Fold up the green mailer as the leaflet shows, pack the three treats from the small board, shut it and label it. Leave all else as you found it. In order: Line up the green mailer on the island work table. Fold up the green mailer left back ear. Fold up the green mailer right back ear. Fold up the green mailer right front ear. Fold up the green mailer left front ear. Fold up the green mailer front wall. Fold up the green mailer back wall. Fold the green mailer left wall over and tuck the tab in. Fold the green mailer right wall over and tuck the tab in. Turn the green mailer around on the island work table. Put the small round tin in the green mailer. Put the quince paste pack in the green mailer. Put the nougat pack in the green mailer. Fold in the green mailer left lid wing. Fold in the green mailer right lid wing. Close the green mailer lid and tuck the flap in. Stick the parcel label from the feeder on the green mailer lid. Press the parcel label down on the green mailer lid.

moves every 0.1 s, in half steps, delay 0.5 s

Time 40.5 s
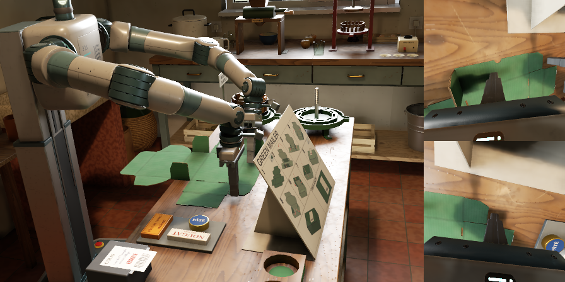C523 R505683574500600500472500404000e444576529 L521682629489593464473463411000e485598723

R506524517500486500500 L498526502
R507512527
R507502525
R504500519498500498500e516498518 L498510502
R504496513496500485500
R502488512494500469500
R502482512495500457500
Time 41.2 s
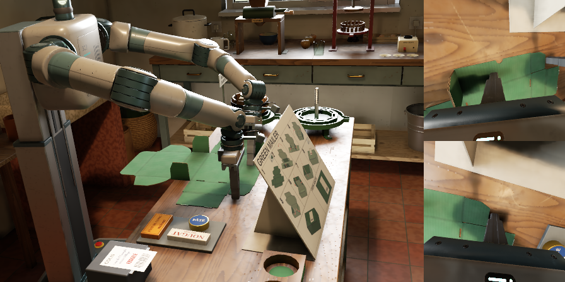C523 R506686575500600500477500403000e445578530 L521685629489593464473463411000e484600723

R502476514502502452500
R500470518516510456500
R499466524531518464500
R502460534541518477500
R506456545546514488500e453508460
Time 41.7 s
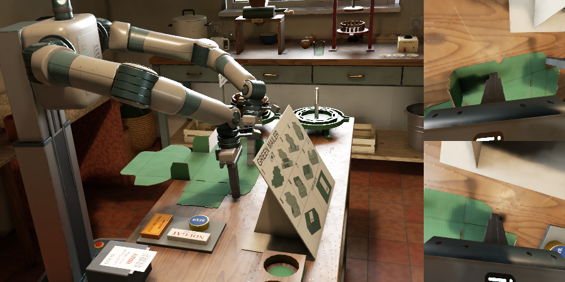C523 R507686576510599496477498403000e446576531 L522685629490593464473463411000e484600722

R514460562543504495500e480500483
R520470579538498499500e500502500
R523488588530490504500e526510521
R524500584525486509500e538514533
R520514577520484515500e549520544
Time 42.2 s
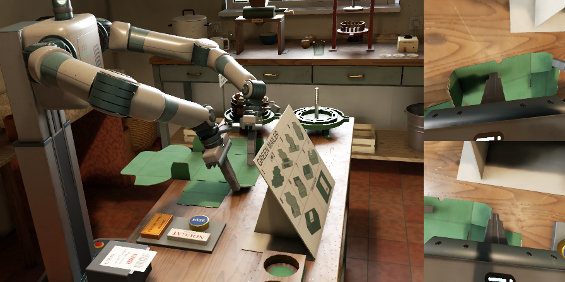C523 R507679579535593506470518406000e435577520 L522685629490593465473463411000e484600723

R521526571518484520500e552526551
R517538561513486522500
R514544548509488523500
R508538531506490519500
R503526521504494515500
